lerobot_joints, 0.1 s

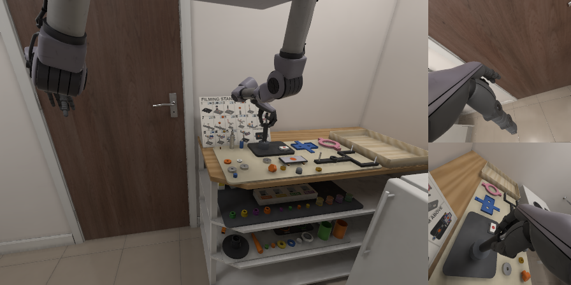R joints 9 9 71 -24 -100 118, 381 -446 158, -2 0 -100, -52 -85 1, 16, tips 16 31 124, 22 61 125, 5 62 125, -12 43 55, -28 40 51. L joints 21 21 79 22 -64 -4, 593 424 272, 0 0 -100, -100 0 0, 96, tips 15 12 123, 26 -105 124, 5 -106 125, -16 -106 122, -40 -102 103. Torso joints 788. Base. Camera -395 246 471, 83 -41 -38, -44 -90 1
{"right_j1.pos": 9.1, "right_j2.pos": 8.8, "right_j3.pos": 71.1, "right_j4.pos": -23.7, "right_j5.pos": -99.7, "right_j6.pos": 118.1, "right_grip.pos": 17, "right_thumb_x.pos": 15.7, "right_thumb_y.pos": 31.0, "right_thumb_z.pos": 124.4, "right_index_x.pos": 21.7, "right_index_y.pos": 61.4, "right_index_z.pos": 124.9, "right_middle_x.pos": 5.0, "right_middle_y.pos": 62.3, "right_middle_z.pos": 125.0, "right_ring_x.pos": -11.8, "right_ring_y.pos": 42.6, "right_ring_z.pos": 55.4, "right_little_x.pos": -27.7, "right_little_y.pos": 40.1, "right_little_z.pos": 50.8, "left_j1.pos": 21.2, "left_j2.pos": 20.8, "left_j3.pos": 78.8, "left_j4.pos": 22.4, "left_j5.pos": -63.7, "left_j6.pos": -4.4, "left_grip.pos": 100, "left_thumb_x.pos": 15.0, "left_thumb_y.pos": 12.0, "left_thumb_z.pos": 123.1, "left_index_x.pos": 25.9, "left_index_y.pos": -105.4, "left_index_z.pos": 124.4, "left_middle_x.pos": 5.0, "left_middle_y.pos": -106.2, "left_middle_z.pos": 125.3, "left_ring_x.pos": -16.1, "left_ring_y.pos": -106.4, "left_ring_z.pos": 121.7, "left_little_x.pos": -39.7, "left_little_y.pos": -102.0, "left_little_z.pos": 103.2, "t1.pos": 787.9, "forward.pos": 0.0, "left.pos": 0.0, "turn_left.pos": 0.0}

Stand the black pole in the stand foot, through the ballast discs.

{"right_j1.pos": 8.9, "right_j2.pos": 8.8, "right_j3.pos": 71.1, "right_j4.pos": -23.8, "right_j5.pos": -99.5, "right_j6.pos": 117.8, "right_grip.pos": 3, "right_thumb_x.pos": 15.6, "right_thumb_y.pos": 31.9, "right_thumb_z.pos": 123.9, "right_index_x.pos": 21.7, "right_index_y.pos": 61.5, "right_index_z.pos": 124.4, "right_middle_x.pos": 5.0, "right_middle_y.pos": 61.8, "right_middle_z.pos": 124.6, "right_ring_x.pos": -11.5, "right_ring_y.pos": 41.8, "right_ring_z.pos": 56.1, "right_little_x.pos": -27.3, "right_little_y.pos": 39.3, "right_little_z.pos": 51.4, "left_j1.pos": 21.1, "left_j2.pos": 20.9, "left_j3.pos": 78.8, "left_j4.pos": 22.4, "left_j5.pos": -63.7, "left_j6.pos": -4.4, "left_grip.pos": 100, "left_thumb_x.pos": 15.0, "left_thumb_y.pos": 12.0, "left_thumb_z.pos": 123.1, "left_index_x.pos": 25.9, "left_index_y.pos": -105.4, "left_index_z.pos": 124.4, "left_middle_x.pos": 5.0, "left_middle_y.pos": -106.2, "left_middle_z.pos": 125.3, "left_ring_x.pos": -16.1, "left_ring_y.pos": -106.4, "left_ring_z.pos": 121.7, "left_little_x.pos": -39.7, "left_little_y.pos": -102.0, "left_little_z.pos": 103.2, "t1.pos": 788.0, "forward.pos": 0.0, "left.pos": 0.0, "turn_left.pos": 0.0}
